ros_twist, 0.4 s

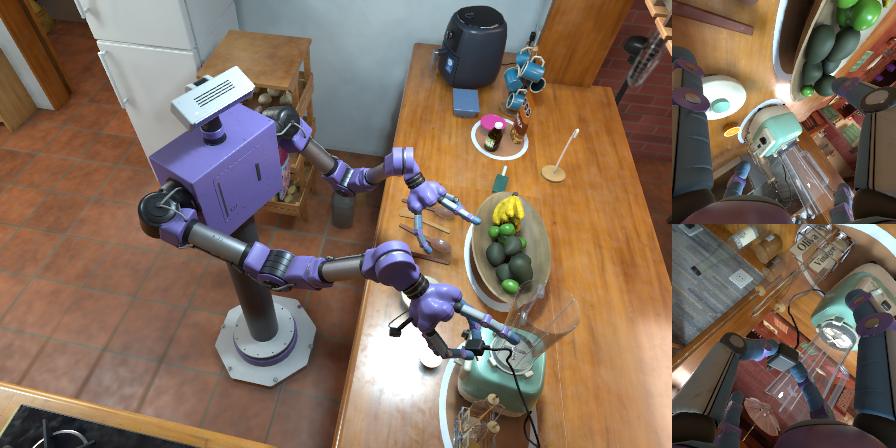R 918 -82 1304, 83 3 -56, -8 99 -6, 30, tips 0 -25 178, 116 0 177, 1 25 178, -116 0 177. L 681 309 1150, 76 -11 -64, 14 99 0, 175, tips 0 97 179, 140 0 163, 0 -97 179, -144 0 160. Camera 929 -616 2275, -38 51 -77, 80 60 0

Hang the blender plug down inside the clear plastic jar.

right_twist: {linear: {x: 0.103, y: 0.048, z: 0.193}, angular: {x: -0.23, y: -0.44, z: 0.24}}
right_gripper: {position: 0.016}
right_thumb: {thumb_x: 0.000, thumb_y: 0.000, thumb_z: 0.000}
right_index: {index_x: 0.000, index_y: 0.000, index_z: 0.000}
right_middle: {middle_x: 0.000, middle_y: 0.000, middle_z: 0.000}
right_ring: {ring_x: 0.000, ring_y: 0.000, ring_z: 0.000}
left_twist: {linear: {x: 0.000, y: 0.000, z: 0.000}, angular: {x: 0.00, y: 0.00, z: 0.00}}
left_gripper: {position: 0.175}
left_thumb: {thumb_x: 0.000, thumb_y: 0.000, thumb_z: 0.000}
left_index: {index_x: 0.000, index_y: 0.000, index_z: 0.000}
left_middle: {middle_x: 0.000, middle_y: 0.000, middle_z: 0.000}
left_ring: {ring_x: 0.000, ring_y: 0.000, ring_z: 0.000}
